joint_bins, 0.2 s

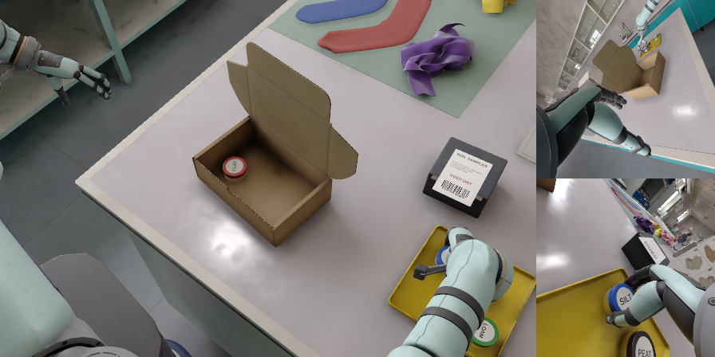R joints 66 61 -66 56 122 -48 -21, 644 -373 27, 3 2 -100, 87 49 3, 45, tips 13 8 105, 18 65 105, 3 66 105. L joints 49 128 -58 135 164 -26 -55, 358 319 193, 14 -15 -98, -69 69 -20, 78, tips 13 6 105, 17 -85 105, 4 -84 105. Torso joints 248. Base. Camera 140 -480 924, 37 44 -82, 71 -70 -6

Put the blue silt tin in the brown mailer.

136 138 128 140 127 119 142 96 128 128 128 128 128 128 128 128 128 128 128 128 128 128 128 128 245 128 128 128 128 128 128 128 128 128 128 128 128 128
